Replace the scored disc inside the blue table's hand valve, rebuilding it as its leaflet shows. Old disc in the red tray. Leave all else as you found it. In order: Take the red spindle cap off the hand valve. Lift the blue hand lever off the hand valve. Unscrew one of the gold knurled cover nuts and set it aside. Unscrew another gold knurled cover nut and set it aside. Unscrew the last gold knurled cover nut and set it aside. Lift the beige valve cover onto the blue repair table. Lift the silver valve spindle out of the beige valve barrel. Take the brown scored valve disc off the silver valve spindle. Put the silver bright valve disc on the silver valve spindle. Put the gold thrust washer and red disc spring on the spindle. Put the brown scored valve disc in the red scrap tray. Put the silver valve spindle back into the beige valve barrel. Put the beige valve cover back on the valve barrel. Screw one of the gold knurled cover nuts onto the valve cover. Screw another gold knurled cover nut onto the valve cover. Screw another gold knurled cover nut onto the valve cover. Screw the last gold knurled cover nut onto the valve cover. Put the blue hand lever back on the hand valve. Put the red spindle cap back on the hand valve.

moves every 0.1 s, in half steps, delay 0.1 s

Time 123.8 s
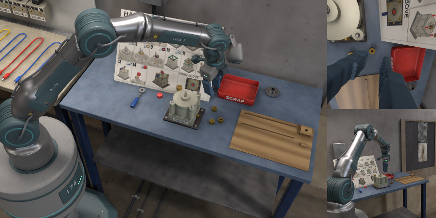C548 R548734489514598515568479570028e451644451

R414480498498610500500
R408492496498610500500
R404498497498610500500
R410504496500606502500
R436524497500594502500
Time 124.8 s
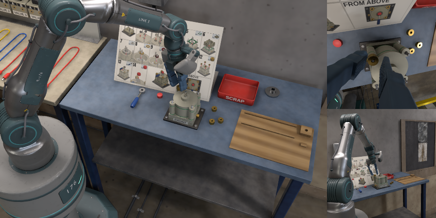C548 R518738488516598486573479435029e432632456

hold
hold
R498498498500500500471
hold
hold
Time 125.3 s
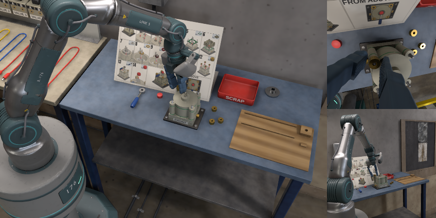C548 R518740488516598486573479435027e433632456

hold
R504498494502498500500
R506498498500464500500
R508498502500418500500
R506498506500392498500
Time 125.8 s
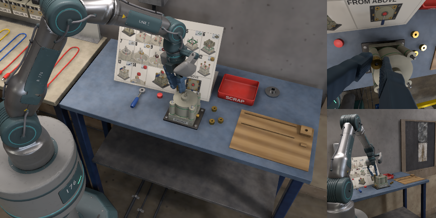C548 R517740489516598488579480442019e432632456

R504498508500388498500
R502498508500388498500
R498498508502388498500
R496498508502388498500
R492498506500390498500
